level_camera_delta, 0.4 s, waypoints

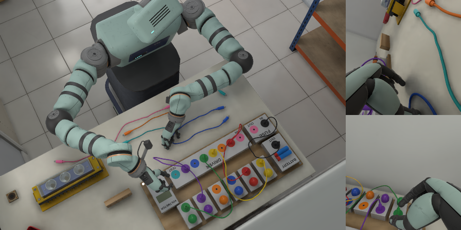R -28 1157 254, 59 78 22, 34 0 -94, 10, tips 13 23 105, 13 55 105, 6 36 63. L -17 1327 445, 23 94 -25, 64 4 77, 33, tips 11 -8 105, 13 -71 105, 5 -37 62. Base. Camera 2180, -1 92 39, 100 1 0

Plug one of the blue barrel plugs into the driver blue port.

R500501500500500500501t500500500i500500500m500500500 L488455513500500500501t501501500i500500500m500500500 B500500500
